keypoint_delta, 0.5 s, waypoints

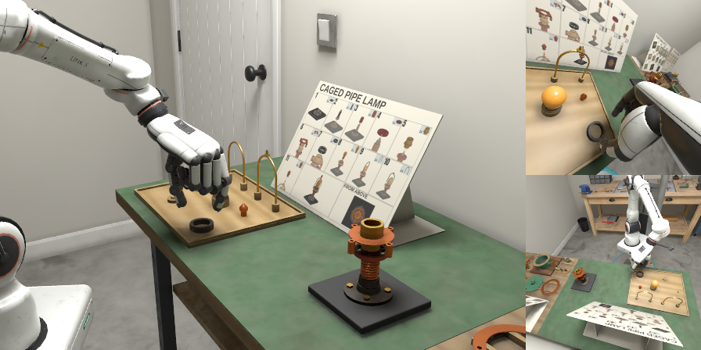R -140 475 1133, 1 100 -1, 95 -1 -31, 38, tips 22 25 177, 21 107 178, 9 62 105, -14 57 94, -30 55 85. Camera 554, 0 35 94, 100 1 0

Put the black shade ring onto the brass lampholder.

R501550512492499506500501501t500500500i500499500m500500500r500500500l501500500
